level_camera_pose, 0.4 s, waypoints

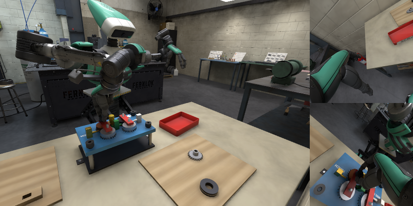R -181 245 483, 0 100 1, -66 -1 75, 9, tips 17 30 124, 16 62 126, 7 45 63, -10 43 56, -22 41 51. L 134 131 1017, 1 100 0, -83 1 55, 96, tips 15 12 123, 21 -106 124, 4 -106 125, -13 -107 122, -28 -104 102. Base. Camera 383, 1 36 93, 100 -3 0
R455561371500600501434499575009t500500500i500500500m500500500r500500500l500500500 L534533504501600500417501555096t500500500i500500500m500500500r500500500l500500500 B500500500

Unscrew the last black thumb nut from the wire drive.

R455561370501600500475500597010t500499500i499501500l501499501
